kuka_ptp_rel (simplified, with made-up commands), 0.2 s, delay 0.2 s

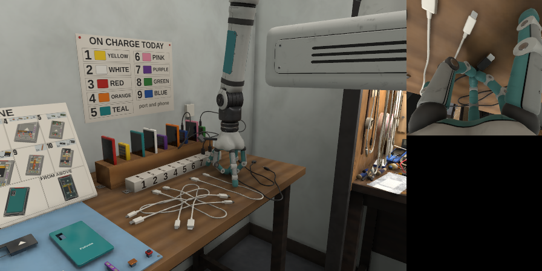R joints 19 61 106 0 12 96, 490 -149 14, 0 0 -100, -43 -90 0, 0, tips 0 -8 134, 103 -33 137, 5 4 135, -5 5 134, -101 -33 138. Torso joints 850. Base. Camera -31 560 354, 65 -72 -23, -74 -67 -1

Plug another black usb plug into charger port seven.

PTP_REL {A1 0.09, A2 -3.26, A3 1.68, A4 -0.02, A5 1.60, A6 -0.08}
GRIP(0.2)
SET_index({index_x -4.4, index_y 1.1, index_z 2.1})
SET_little({little_x 3.4, little_y 0.7, little_z 2.2})
